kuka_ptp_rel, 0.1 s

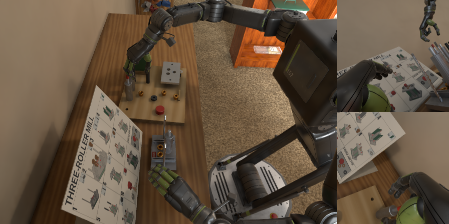R joints 83 43 -76 80 73 -62 16, 627 -220 205, 0 0 -100, 93 36 0, 46, tips 15 17 124, 24 77 126, 6 78 125, -10 40 66, -21 39 59. L joints 27 39 -26 72 138 -46 -89, 581 206 107, 44 -67 -60, -42 44 -80, 96, tips 15 12 123, 21 -106 124, 4 -106 125, -13 -107 122, -28 -104 102. Torso joints 446. Base. Camera 668 555 839, -14 -65 -74, -99 16 5

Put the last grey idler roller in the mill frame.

R: PTP_REL {A1 -0.56, A2 0.60, A3 1.23, A4 -3.75, A5 2.65, A6 0.32, A7 -6.30}
R: GRIP(46.1)
